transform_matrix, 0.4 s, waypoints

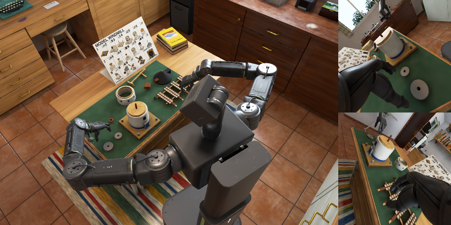R 501 -198 162, 0 0 -100, 65 76 0, 23, tips 12 21 105, 20 57 106, 5 58 106, -8 34 55, -18 33 49. L 518 330 105, 0 0 -100, -34 94 0, 72, tips 13 3 105, 20 -82 105, 5 -82 105, -8 -34 55, -17 -33 50. Base. Camera -295 353 1226, 53 -29 -80, -51 -86 -3
right matrix: -0.764 0.646 0.001 0.501 0.646 0.764 0.000 -0.198 0.000 0.001 -1.000 0.162; gripper: 0.023; thumb: 0.012 0.021 0.105; index: 0.020 0.057 0.106; middle: 0.005 0.058 0.106; ring: -0.008 0.034 0.055; little: -0.018 0.033 0.049
left matrix: -0.941 -0.339 -0.001 0.518 -0.339 0.941 0.000 0.330 0.001 0.000 -1.000 0.105; gripper: 0.072; thumb: 0.013 0.003 0.105; index: 0.020 -0.082 0.105; middle: 0.005 -0.082 0.105; ring: -0.008 -0.034 0.055; little: -0.017 -0.033 0.050
base: 0.000 0.000 0.000

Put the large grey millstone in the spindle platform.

right matrix: -0.764 0.645 0.001 0.501 0.645 0.764 0.000 -0.199 0.000 0.001 -1.000 0.162; thumb: 0.012 0.022 0.105; little: -0.018 0.033 0.050
left matrix: -0.962 -0.272 0.005 0.493 -0.272 0.962 -0.001 0.333 -0.004 -0.002 -1.000 0.042; little: -0.018 -0.033 0.049
